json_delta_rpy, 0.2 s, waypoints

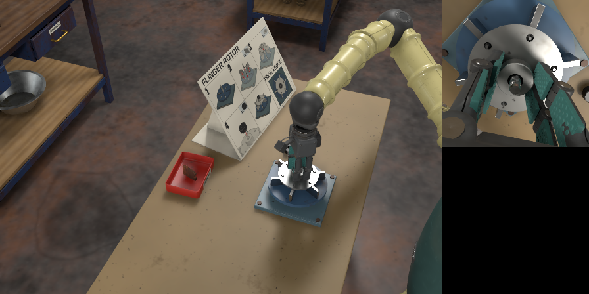R 553 -122 927, 0 0 -100, 54 -84 0, 39. Base. Camera 362 902 2030, 28 -66 -70, -93 -37 -2

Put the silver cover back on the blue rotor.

{"arm": {"position": {"x": -0.5, "y": -0.5, "z": -1.8}, "grip": 0.01}}
